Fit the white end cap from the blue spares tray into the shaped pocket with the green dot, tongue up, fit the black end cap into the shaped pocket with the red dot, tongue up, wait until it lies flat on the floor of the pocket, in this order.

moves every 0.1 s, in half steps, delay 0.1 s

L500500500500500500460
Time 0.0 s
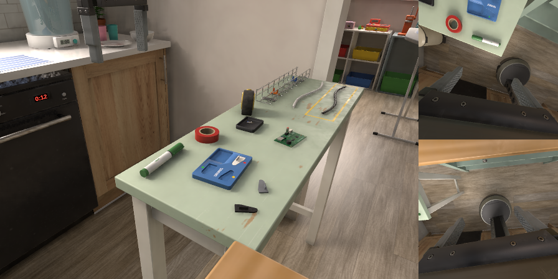C528 R425518264500600500456500410110e374416233 L460529385500600500456500410110e417437425

L506500499496500495460
L514502497492500490460
L527506496482500479460
L539512494474500470460
L549516493469500464460
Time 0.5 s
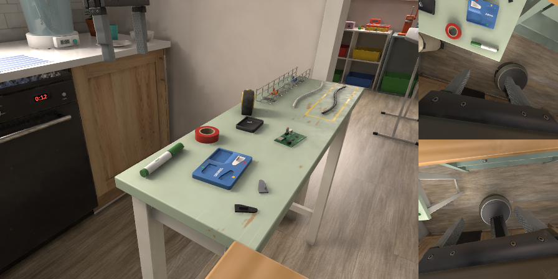C528 R425518263500600500456500410110e375416233 L463529384509599492456497410071e415440429

L554516494469502464500e462602564
L556516490470502465500e461586551
R499500497 L565520487470500465500e465564537
L583528484466500460500e475552524
L598536491470500465500
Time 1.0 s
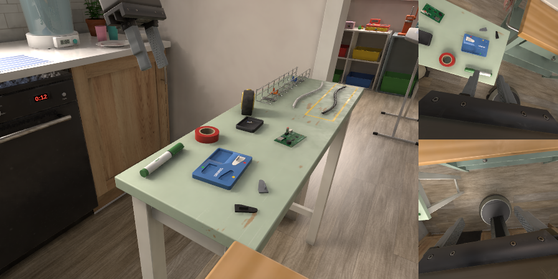C528 R425518264500600500456500410110e374417233 L477534382537587467453487413039e406462443

L601546498480500475500
L600556502495500490500
L595564503508500505500
L585568504519498519500e604666426
L571570504527498532500
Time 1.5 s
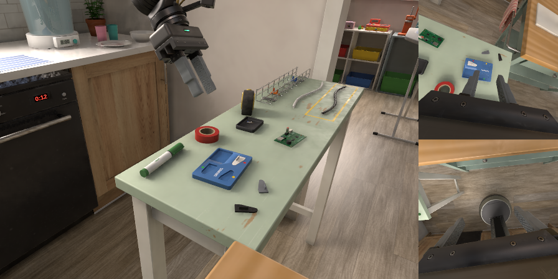C528 R425518264500600500456500410110e374416233 L501546382546580460451485414039e413484442

L557566500531500536500
L542560498531502536500e613508382
L531554500531502534500e594462396
L526550507530500531500e581446398
L520544510526498526500e571456398
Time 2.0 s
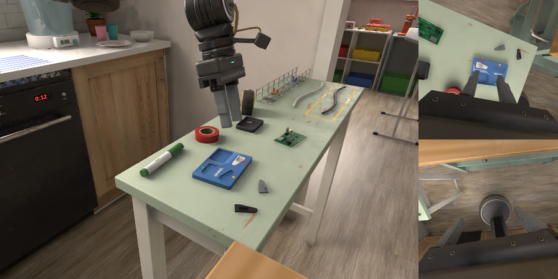C528 R425518263500600500456500410110e374416233 L513561382521596480452492412039e440499416

L515542510521498523500e558474397
L511542509518498521500e551484390
L506544506518498521500e548490365
L502542504514498516500e539498371
L502532504511500509500e525510393
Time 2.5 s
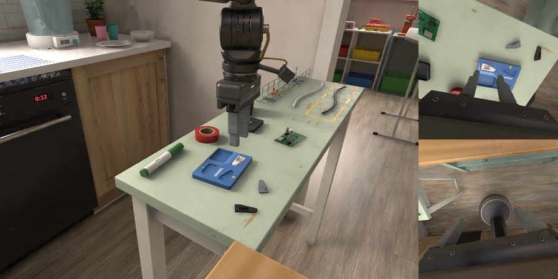C528 R425518264500600500456500410110e374416233 L517571383503600496454498411039e455492389

L501518506507500504500e511512438
hold
hold
hold
hold
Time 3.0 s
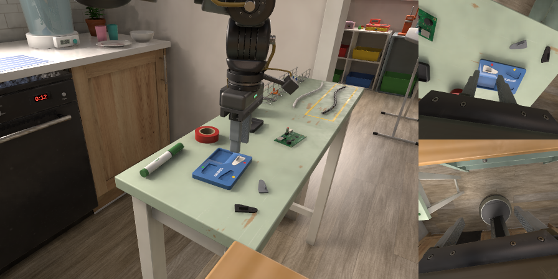C528 R425518264500600500456500410110e374416233 L517574384500600500454500411039e458493375

hold
hold
L498500499
L498500499
hold
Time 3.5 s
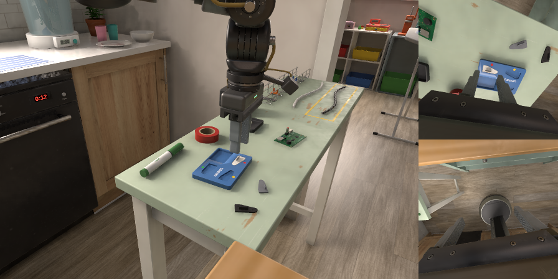C528 R425518264500600500456500410110e374416233 L517575384500600500454500411039e458493375

hold
L498516499500500500487
L498532499e498516503
L498538499e498518503
L500528500e498512503
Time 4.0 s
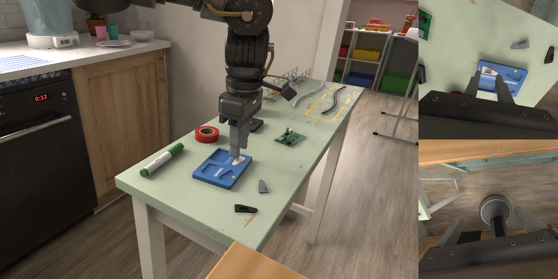C528 R425518264500600500456500410110e374416233 L517579384500600500454500411026e458495375

L500518500e499508502
L500510500e498504503
Le498502503
L500502500
hold
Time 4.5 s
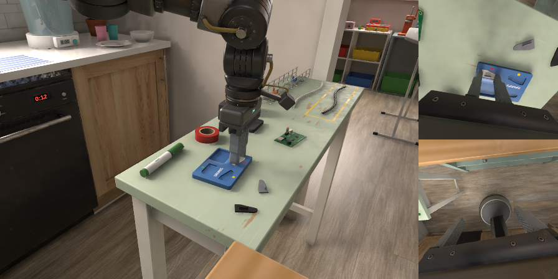C528 R425518264500600500456500410110e375416233 L517582384500600500454500411026e457496376

L500500500500500500474
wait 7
L500498500
hold
hold
hold
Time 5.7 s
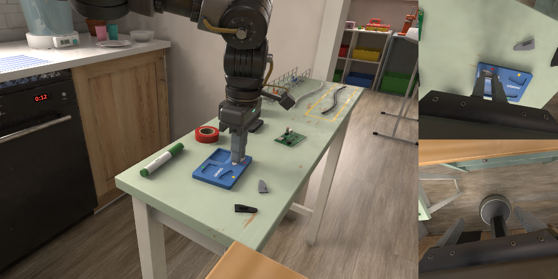C528 R425518264500600500456500410110e374416233 L517582384500600500454500411015e457497375

L500492500
L497486501e501480524
L490474496e492464554
L479470492498500499500
L467470481492498495500
L452478474485498493500
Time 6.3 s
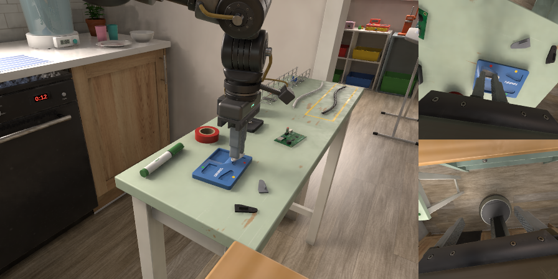C528 R425518263500600500456500410110e374416233 L515578383500600500454500411015e456491384

L444488469482498491500
L441504465482498491500
L447516468484498492500
L465522478487498494500
L481520488
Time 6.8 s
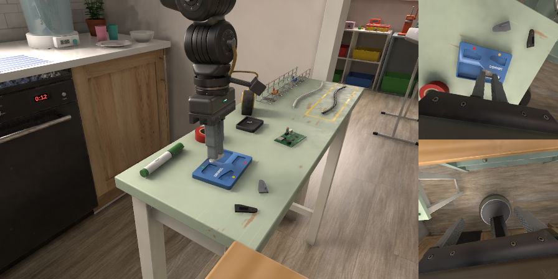C528 R425518264500600500456500410110e374416233 L503576376508599488455493411015e446490409

L493514496
hold
hold
hold
L500504500
L500508500
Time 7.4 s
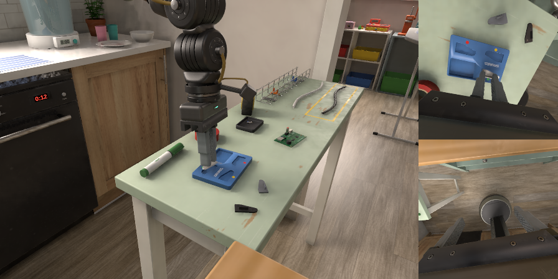C528 R425518264500600500456500410110e374416233 L501579375509598485456491411015e444492412

L500510500
L500508500
L499504502
L498502503502500501500
L498502503508502505500
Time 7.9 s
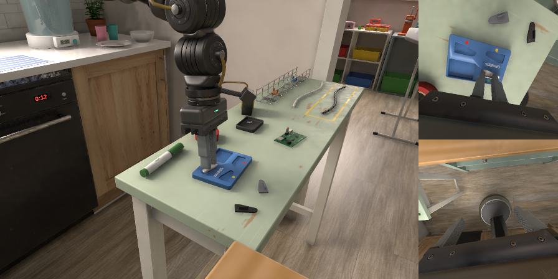C528 R425518264500600500456500410110e374416233 L501581375509598485456491411015e444493412

L499502502517502511500
L501504498521502511500
L501504498521500511500
L500504500515500507500
L500500500507500504500
